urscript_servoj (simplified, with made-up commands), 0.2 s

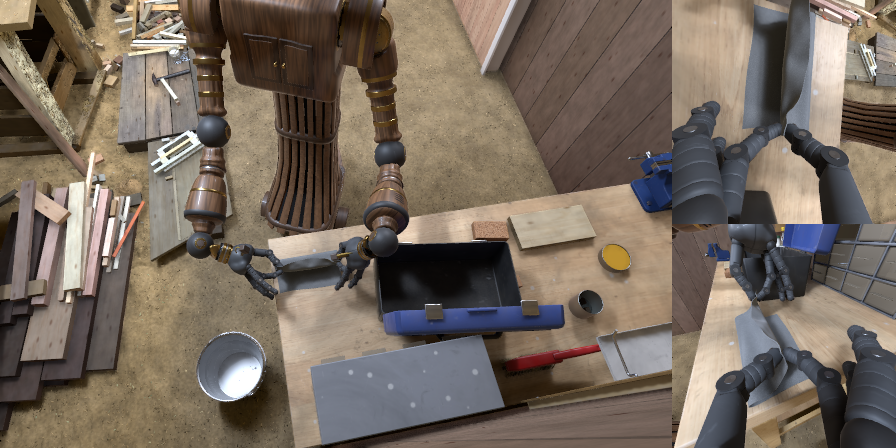R joints 40 -11 38 -114 80 167, 639 103 63, -2 95 -30, 100 4 7, 0, tips 0 -10 146, 23 78 145, 0 6 148, -23 78 145. L joints 26 20 83 48 -110 33, 571 279 70, -3 -45 -89, -89 -39 23, 0, tips 0 8 146, 23 -78 145, 0 -8 148, -23 -78 145. Torso joints 851. Camera 1064 330 1323, -44 -6 -90, -22 98 4
right: servoj([0.6935, -0.1834, 0.6648, -1.9971, 1.3924, 2.9141])
right: rq_move(255)
right: set_thumb([0.000, -0.010, 0.146])
right: set_index([0.023, 0.078, 0.145])
right: set_middle([0.000, 0.006, 0.148])
right: set_ring([-0.023, 0.078, 0.145])
left: servoj([0.4525, 0.3488, 1.4439, 0.8312, -1.9132, 0.5827])
left: rq_move(255)
left: set_thumb([0.000, 0.008, 0.146])
left: set_index([0.023, -0.078, 0.145])
left: set_middle([0.000, -0.008, 0.148])
left: set_ring([-0.023, -0.078, 0.145])
set_torso([0.851])

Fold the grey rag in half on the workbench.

right: servoj([0.6894, -0.1835, 0.6732, -1.9982, 1.3942, 2.9177])
right: set_thumb([0.000, 0.001, 0.141])
right: set_middle([0.000, -0.012, 0.140])
left: servoj([0.4514, 0.3490, 1.4469, 0.8318, -1.9142, 0.5841])
left: set_thumb([0.000, -0.004, 0.141])
left: set_middle([0.000, 0.010, 0.139])
